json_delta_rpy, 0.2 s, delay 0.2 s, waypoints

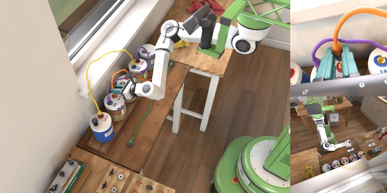R 815 397 1012, 91 19 -38, 20 -98 -1, 18. Base. Camera 136 978 2041, 39 -48 -78, -81 -59 -5

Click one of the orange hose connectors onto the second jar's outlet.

{"arm": {"position": {"x": -0.4, "y": 0.2, "z": -2.2}, "rotation": {"roll": -0.4, "pitch": 0.3, "yaw": 0.0}, "grip": 0.00}, "base": {"forward": -0.2, "left": -0.3, "turn_left": 0.0}}
